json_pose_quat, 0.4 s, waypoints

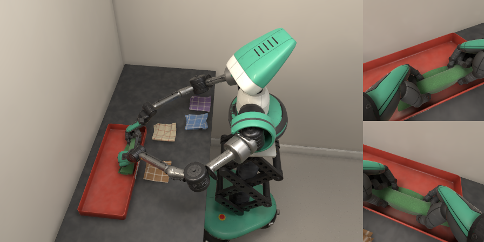R 618 66 871, -12 41 -90, 99 -1 -13, 18, tips 14 23 125, 17 68 126, 6 45 62, -10 43 56, -22 42 51. L 616 171 874, -13 -40 -91, -99 0 14, 17, tips 15 -24 125, 17 -67 126, 6 -45 63, -10 -43 56, -22 -42 51. Base. Camera 229 1108 2229, 8 -67 -74, -99 -12 0
{"right": {"position": [0.618, 0.066, 0.871], "rotation": [0.193, -0.702, -0.678, -0.103], "gripper": 0.018, "thumb": [0.014, 0.023, 0.125], "index": [0.017, 0.068, 0.126], "middle": [0.006, 0.045, 0.062], "ring": [-0.010, 0.043, 0.056], "little": [-0.022, 0.042, 0.051]}, "left": {"position": [0.616, 0.171, 0.874], "rotation": [0.193, 0.700, -0.680, 0.098], "gripper": 0.017, "thumb": [0.015, -0.024, 0.125], "index": [0.017, -0.067, 0.126], "middle": [0.006, -0.045, 0.063], "ring": [-0.010, -0.043, 0.056], "little": [-0.022, -0.042, 0.051]}, "base": [0.000, 0.000, 0.000]}

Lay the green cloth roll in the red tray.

{"right": {"position": [0.618, 0.067, 0.873], "rotation": [0.194, -0.700, -0.679, -0.103], "gripper": 0.003, "thumb": [0.016, 0.027, 0.124], "index": [0.016, 0.067, 0.125], "middle": [0.006, 0.045, 0.071], "ring": [-0.010, 0.041, 0.062], "little": [-0.021, 0.040, 0.056]}, "left": {"position": [0.615, 0.170, 0.874], "rotation": [0.195, 0.699, -0.681, 0.096], "thumb": [0.015, -0.024, 0.124], "index": [0.015, -0.070, 0.125], "middle": [0.006, -0.042, 0.072], "ring": [-0.010, -0.041, 0.063], "little": [-0.021, -0.040, 0.058]}}
